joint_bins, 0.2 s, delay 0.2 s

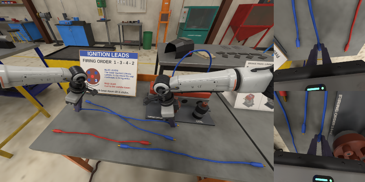R joints 97 25 -111 97 -89 92 -7, 435 -185 43, -7 -36 -93, 98 -20 1, 15. L joints 103 40 -123 86 -95 81 -48, 525 360 45, 3 37 -93, -100 5 -1, 15. Torso joints 328. Base. Camera 155 1 506, 76 1 -65, 1 -100 0

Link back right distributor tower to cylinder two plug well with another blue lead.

134 170 147 151 140 110 117 0 132 143 149 119 163 132 109 1 128 128 128 128
